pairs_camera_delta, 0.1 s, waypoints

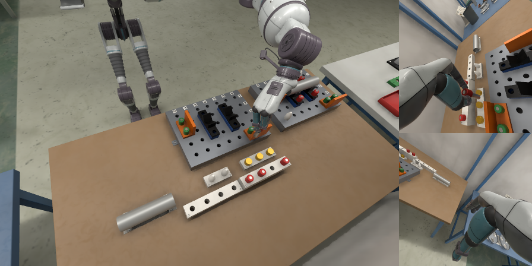R -604 -214 491, -9 52 85, 38 80 -46, 119, tips 21 -14 152, 30 130 154, 6 130 155. L 214 -26 617, 11 68 73, 62 -62 48, 8, tips 21 -36 153, 24 -75 155, 9 -55 80. Base. Camera 674, 9 -52 -85

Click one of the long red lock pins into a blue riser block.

R: position x=+0 y=+0 z=+0 rotation rx=+0.1 ry=-0.1 rz=+0.1 thumb thumb_x=+0 thumb_y=+0 thumb_z=+0 index index_x=+0 index_y=+0 index_z=+0 | L: position x=-49 y=-55 z=+43 rotation rx=+0.3 ry=+1.9 rz=+4.8 grip=-8 thumb thumb_x=+2 thumb_y=-21 thumb_z=-6 index index_x=+3 index_y=+20 index_z=-7 middle middle_x=+0 middle_y=+0 middle_z=+0 | base forward=+0 left=+0 turn_left=+0.0
